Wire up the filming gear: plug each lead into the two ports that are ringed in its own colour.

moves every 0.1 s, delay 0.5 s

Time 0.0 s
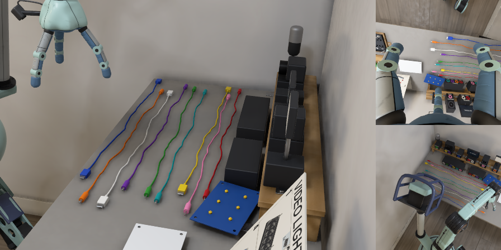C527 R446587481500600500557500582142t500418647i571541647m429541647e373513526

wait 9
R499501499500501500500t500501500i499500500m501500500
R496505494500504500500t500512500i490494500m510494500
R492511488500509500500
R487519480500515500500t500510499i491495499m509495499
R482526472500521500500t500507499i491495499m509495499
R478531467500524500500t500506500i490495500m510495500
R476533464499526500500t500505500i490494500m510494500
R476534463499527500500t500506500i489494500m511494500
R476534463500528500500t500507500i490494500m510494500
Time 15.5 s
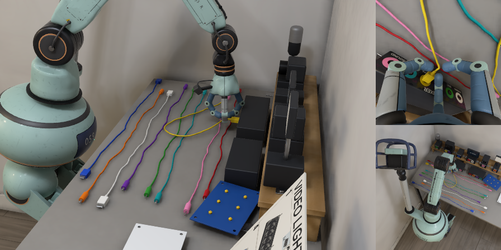C527 R538657572507600498508501600024t500479633i517510632m483510632e476531576

R489480494500504500500m502499500
R485480485500508501500
R484484470501516501500
R485490456501522501500
R486494448500526502500
R488496446500527502500
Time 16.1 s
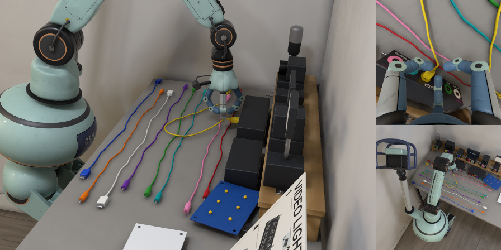C527 R536652571508600498510502599023t500481633i516509632m482510633e471527576

R488497446500527501500
R487497445500527501500
R488497446501527501500
R488497447501526501500
R488497446500527501500
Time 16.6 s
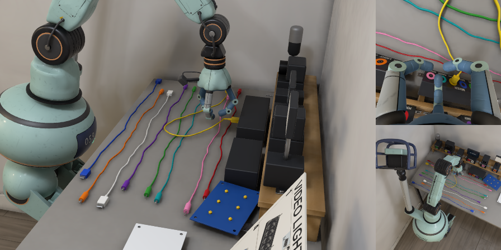C527 R527646549504600497548501588022t500481633i516509632m483510633e465524569

R488497446500527501500
R487497446500527501500
R487497445500527501500
R488497445501527500500
R488497447501526500500
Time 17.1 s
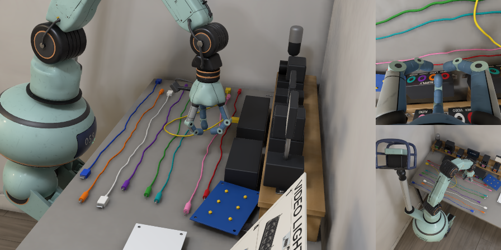C527 R520644520501600498585500553022t500481633i516509632m483510633e465526559

R488497451500524500500
R489498456500522500500
R492498467500517500500
R495499478500511500500
R498499490499505500500
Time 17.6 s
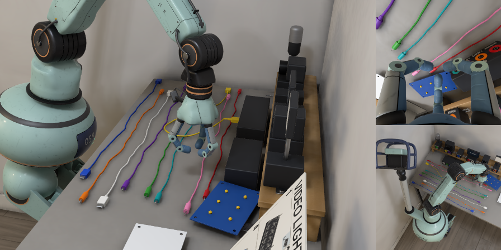C527 R513643490500600500600500506022t500481633i516509632m483510633e465533544

hold
hold
hold
R503505508
R507511517
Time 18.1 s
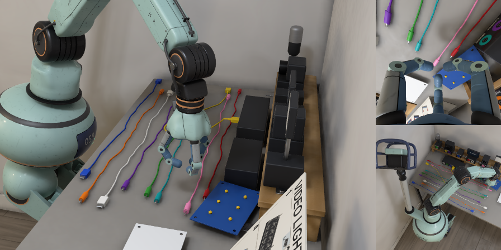C527 R509642475500600501598500478022t500481633i516509632m483510633e465538536

R511516527
R514520535
R515523538500501500500
R513523535
R510522527
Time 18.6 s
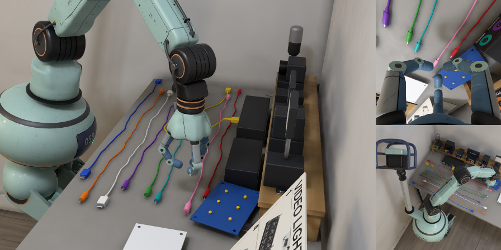C527 R511644478500600500598500479022t500481633i516509632m483510633e466537538

R507520518
R504521509
R501522503
R498516496
R496508490
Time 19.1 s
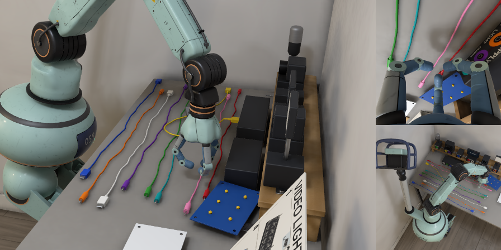C527 R518656496499600500597501478022t500481633i516509632m483510633e471538543

R494502486
R493501484
R493501483
R493501483
R493501483
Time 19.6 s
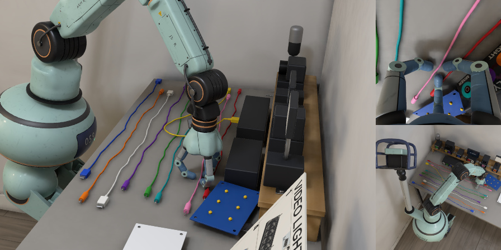C527 R518664496500600500598501478022t500481633i516509632m484510632e474542541

R494501483
R493501483i501501501
R493501483
R493501483m499500501
R493501483t500505500i496498500m503498500
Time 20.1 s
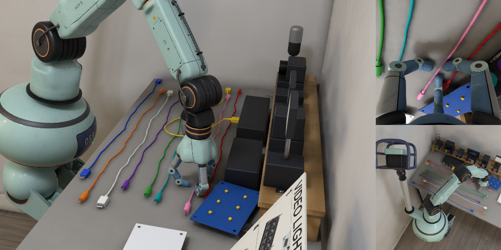C527 R514664488500600500597500478022t500481632i516509632m484510632e472544536

R494501485m504498500
R495501487i496498500m504497500
R497501492t500504500i496498500m504498500
R499501497i496498501m503498501
Rt500504501i496498501m503498501
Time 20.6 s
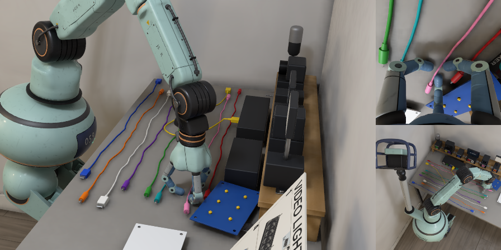C527 R510664479500600500597500478021t500482633i516509632m484509632e471546532

Rt500504500i496498500m504497500
Rt500505500i496498500m504497500
Rt500505500i495497500m504497500
Rt500505500m505497500
Rt500506496i492495494m508495494
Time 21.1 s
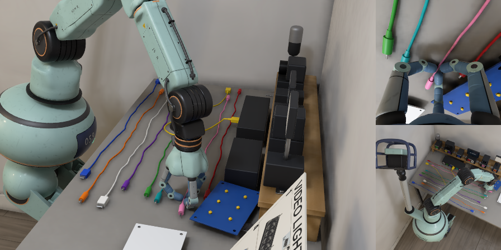C527 R509664475500600500597500478007t500489633i510506633m490506633e470547530

Rt500518485i478487478m522487478
Rt500527473i469482459m531482459
Rt500528470i467481453m533481453
Rt500527472i468481455m531481456
hold
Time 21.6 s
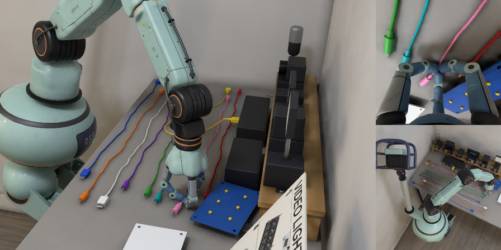C527 R509664475500600500597500478003t500492634i509505634m492505634e470547530

hold
R500492500
R501482502500498500500
R502474511500492500500
R503471521499484500500
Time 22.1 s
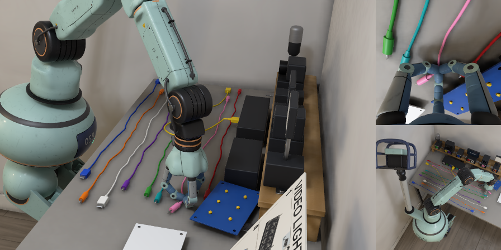C527 R509664475500600500597500478000t500494632i507505633m494504632e470547530

R505479531499476500500
R507489538499471501500
R508495542499468501500
R508497542499468500500
R507499542499468500500
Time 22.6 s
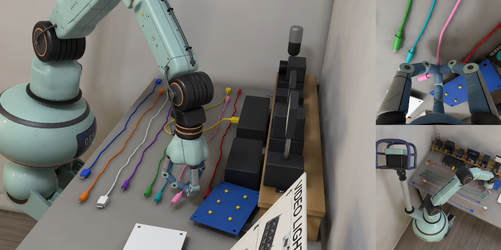C527 R510655480500600499599500490000t500494632i507505633m494504632e468540536

R507499542499468500500
R507499541499468500500
R507499541499468500500
R507499542499468500500m531482457
R507498542500469499500
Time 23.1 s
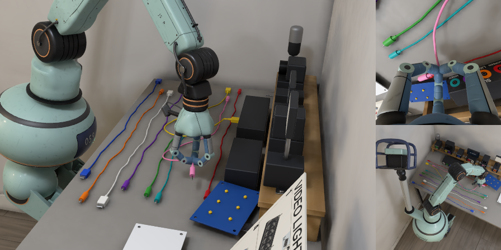C527 R514651501500600496589501546000t500494632i507506633m494504632e467532549

R507498542500468499500
R507499541500468499500
R507500541500468499500
R508501540500469499500
R509508535500472499500
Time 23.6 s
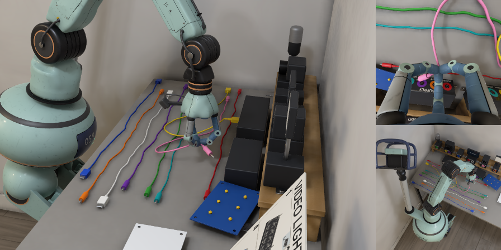C527 R518651526504600495542503591000t500495632i507506633m494504632e465526560

R511514529500477499500
R511517517500486499500
R509516507501494499500
R505510501
R501503500500500500500
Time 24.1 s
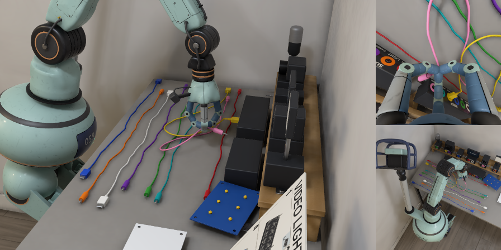C527 R522652545507600497491504599000t500495632i507506633m494504632e465524568

R500500500
hold
hold
R501501505500500496500
R502502511499501493500
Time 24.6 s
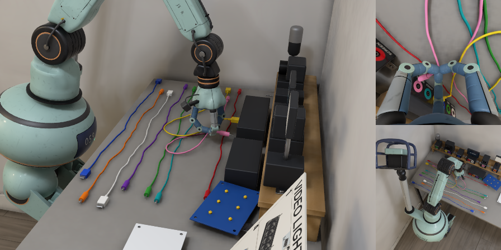C527 R526658550508600498478504597000t500495632i507506633m494504632e470528568

R504501511499501494500
R506501507499500496500
R504501503
R501500501500500499500
hold
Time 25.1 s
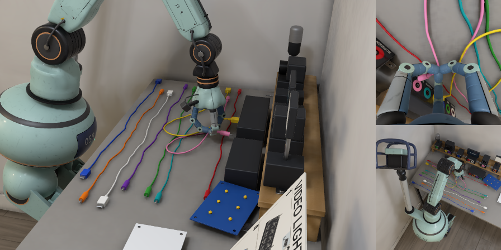C527 R527658552513599497478506597000t500495632i507506633m494504632e469527569

hold
hold
R501500500
hold
R502500499
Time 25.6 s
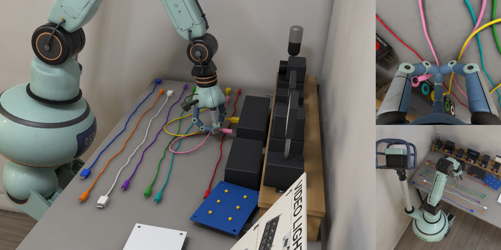C527 R528659554517598496479507597000t500495632i507506633m494504632e469527570

R503500499
R503500499
R504500499
R507500499500501500500
R509499499
R511499498
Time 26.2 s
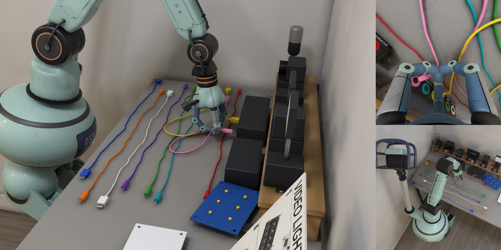C527 R529659553517598496479507597000t500495632i507506633m494504632e470527569

R512500498
R513501498500501500500
R513501498
R509500498
R507499499
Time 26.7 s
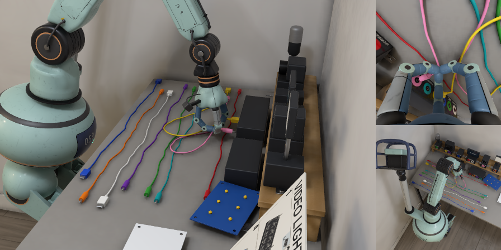C527 R531658553517599496480507598000t500495632i507506633m494504632e470528569

hold
hold
hold
R495500501
R489500502
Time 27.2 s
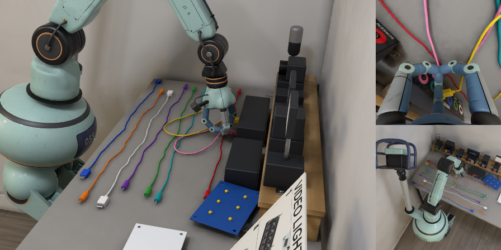C527 R536658552517599496480507598000t500495632i507506633m494504632e473530569

R483500503
R481500503
R484500503
R488500503
R493500502
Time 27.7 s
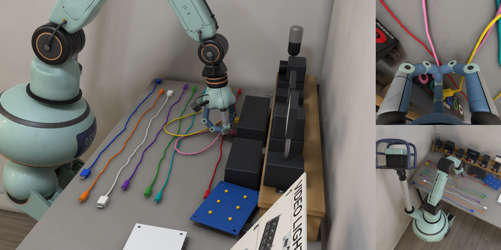C527 R533659553517598496480507598000t500495632i507506633m494504632e472529569

hold
hold
hold
R500500500500504498500
R500499500501509495500
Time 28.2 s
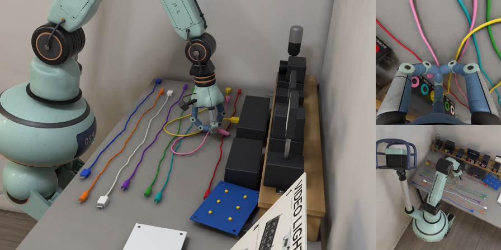C527 R527658554517598496481507598000t500495632i507506633m494504632e468526570

R501498501501513492500
R501497500500515492500
R501497500499515492500
R500498499499514493500
R500498499499512493500
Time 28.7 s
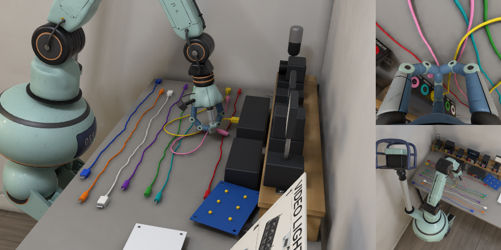C527 R527658554520598495487507599000t500495632i507506633m494504632e468526570

R501499500499509494500
R501499500499507496500
R502499500499505497500
R501499500
R500499500500501499500
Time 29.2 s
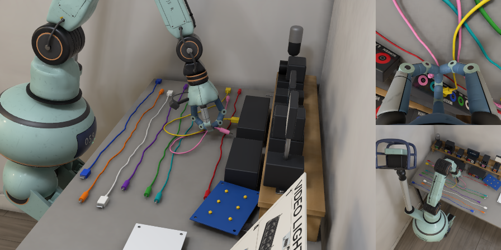C527 R527657554532594488515508599000t500495632i507506633m494504632e465524572

hold
R500500499
hold
R498500498500500501500
R495500495501500502500
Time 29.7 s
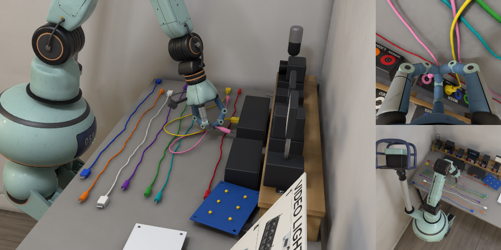C527 R528657554534593486521507598000t500495632i507506633m494504632e465523572

R493500493502500503500
R492500491503500504500
R490500489504500505500
R488499487505500505500
R488499486505500505500
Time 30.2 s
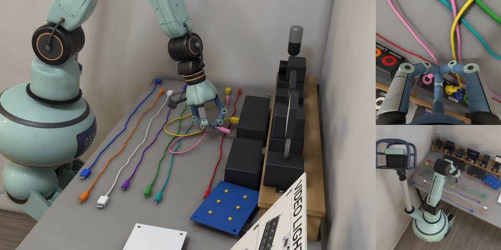C527 R527657553533593486521507597000t500495632i507506633m494504632e464523572

R488501486505500507500
R489504487505501508500
R492508490503501509500
R494510493502500510500
R495511495502500510500
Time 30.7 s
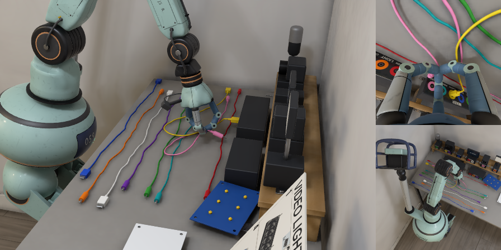C527 R521656547526596491521503598000t500495632i507506633m494504632e462523569

R496511496501500509500
R497511497501500508500
R498509498501500507500i469480456m531482458
Rt500518481i475483469m524486471
R499502500t500501494i492493490m506496491
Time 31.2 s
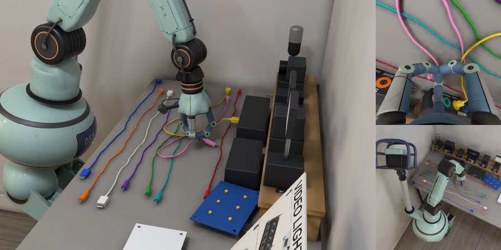C527 R516661542510600498522500598000t500495632i507506633m494504632e467526564

Rt500488500i508502499m491505500
Rt500486501i510505500m488507501
Rt500488501i510508501m487508503
Rt500494501i506504502m493504502
Ri501501501m498501501
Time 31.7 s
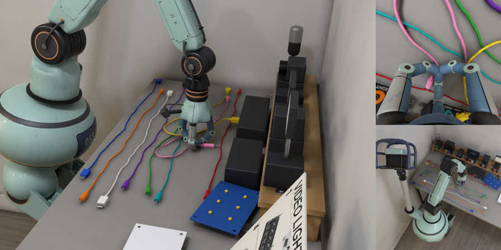C527 R515664541500600499522500598000t500493632i507505632m494503631e471530563

hold
Rm501500501
hold
Rt500501500
Rt500502500m501499500
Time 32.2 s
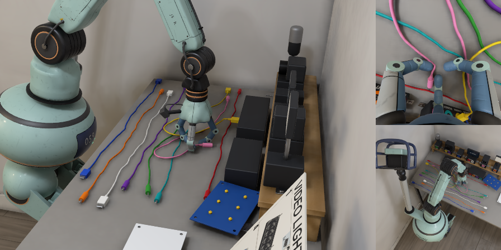C527 R515664541500600499522500598024t500479633i517510632m483510633e471530563

hold
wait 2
R502500498501488500500
R504500497501476500500t500505500i496497500m504498500
R505501496500472500500
R505501497500474500500i496497500m504498500
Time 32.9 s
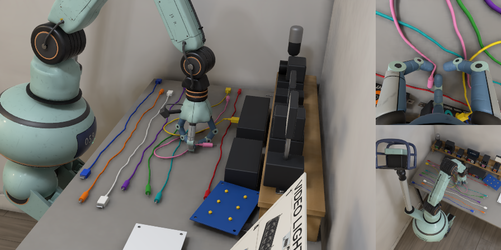C527 R515664541500600499522500598022t500481633i516510633m484509632e471530563

R503501498500483500500t500504500i496498500m504498500
Rt500504500i496498500m504498500
Rt500504500i496498500m504497500
Rt500504500i496498500m504497500
Rt500504500i496498500m504497500
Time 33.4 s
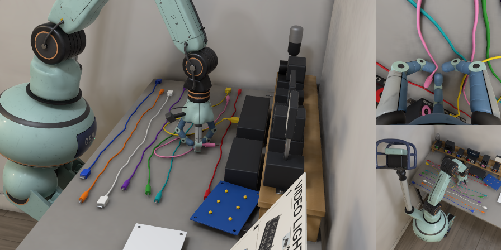C527 R517664540500600500485500599013t500486632i513507632m488507632e472531562

Rt500505500i495497500m504497500
Rt500500499i499499499m501500499
Rt500512491i484491486m515491486
Rt500522480i473484469m527484469
Rt500527473i467481454m532482456
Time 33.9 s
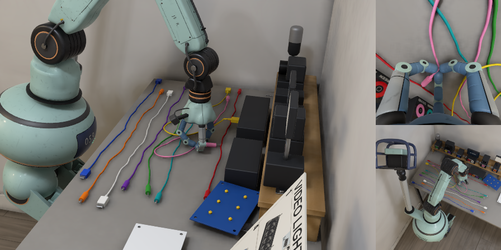C527 R517664540500600500479500598004t500490633i509505633m492505633e472531562

Rt500525475i469481456m529483460
hold
hold
R499492501
R499483503500501500500
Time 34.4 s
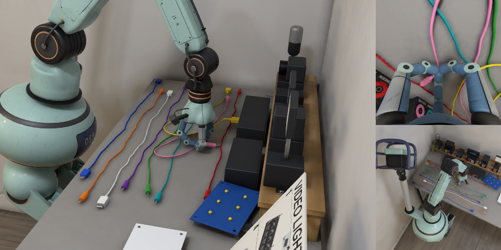C527 R517664540500600500479500598000t500494631i507505632m495503630e472531562

R503482510500504499500
R509487518500507497500
R514495525500509496500
R516501527500510495500
R513503523499509496500
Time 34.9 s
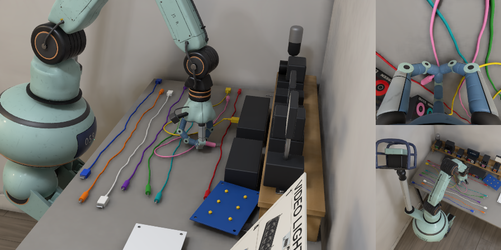C527 R517661540500600500480500598000t500494631i507505632m495503631e470529563

R510503517499507497500
R506502509500504498500
R502500503
hold
hold
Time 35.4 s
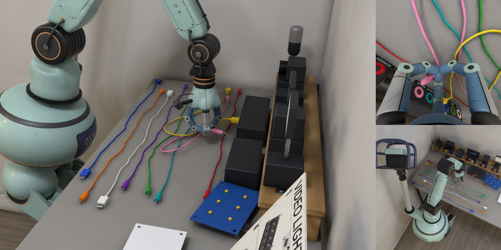C527 R524659553507600498497502600000t500494631i507505632m495503631e469527568

hold
R504502499500500497500
R508504499499500494500
R509504499499500494500
R508502500499500495500
R505501500
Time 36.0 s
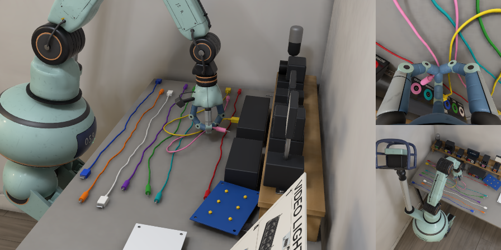C527 R525659554508600498499502600000t500494631i507505632m495503631e470527569

hold
hold
hold
R501500499
R502499499
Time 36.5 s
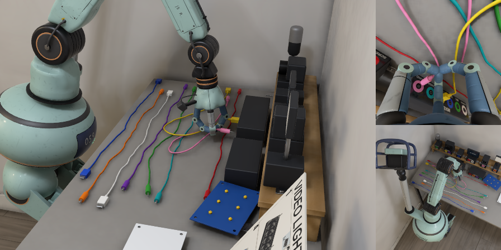C527 R529660554517599497499504600000t500494631i507505632m495503631e471528569

R503500500
R503500500
R503500499
R503499499
R503500499
R504500499
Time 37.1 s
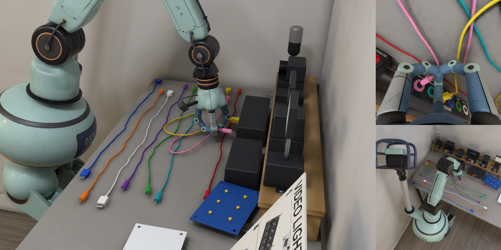C527 R530660554517599497499504600000t500494631i507505632m495503631e471528569

R504499499
R504499500
R504499500
hold
hold
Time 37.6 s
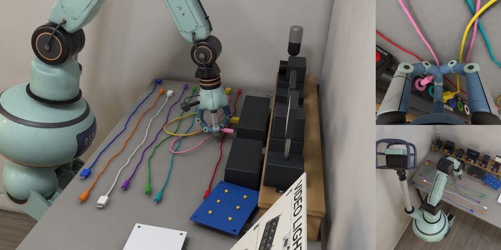C527 R531660553517599497499504600000t500494631i507506632m495503631e472529569

R505499499
R509499498
R512499497
R514500497
R516499497m529482459
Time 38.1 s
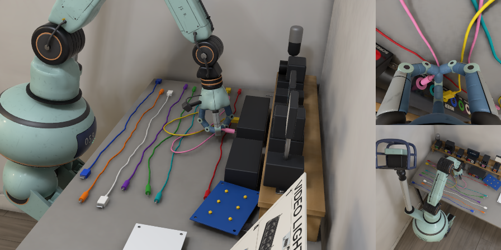C527 R532660553517599497499504600000t500494631i507506632m495503631e472529569

R515498496t500524475i468480455m530482458
hold
hold
R508499498500495499500t500524474
R507501499500490500500m530481457
